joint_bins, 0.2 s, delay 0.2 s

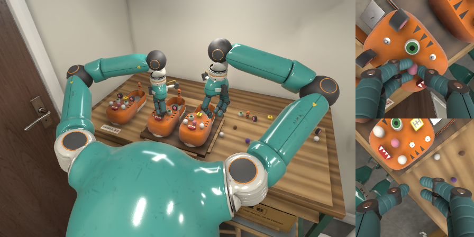R joints 129 68 -63 117 121 -103 130, 379 -131 192, 1 0 -100, 69 -72 0, 16, tips 0 -17 145, 12 16 146, -12 16 147. L joints 119 59 -64 111 -72 100 -65, 430 91 121, 0 0 -100, -84 -54 1, 4, tips 0 11 144, 12 -11 145, -12 -9 146. Torso joints 393. Base. Camera -271 -163 678, 76 20 -62, 23 -97 -3

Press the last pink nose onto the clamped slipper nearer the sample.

127 128 128 128 127 128 127 38 128 126 128 128 131 128 128 130 127 128 127 128 127 128 128 128 22 128 128 128 128 128 128 128 128 128 128 128 128 128
